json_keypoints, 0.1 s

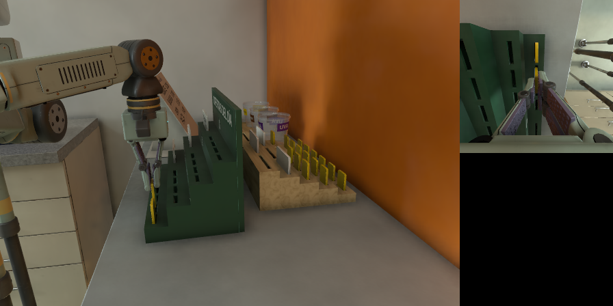R 428 -223 99, 0 0 -100, -95 32 0, 4. Base. Camera 268 -890 359, 44 85 -30, 88 -47 -4
{"arm": {"points": [427.9, -223.2, 218.5, 439.1, -227.1, 98.5, 416.5, -219.4, 98.5]}, "base": [0.0, 0.0, 0.000]}

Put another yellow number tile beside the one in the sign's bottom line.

{"arm": {"points": [427.9, -223.2, 216.5, 437.3, -226.5, 96.5, 418.4, -220.0, 96.5]}, "base": [-0.2, -0.2, 0.000]}
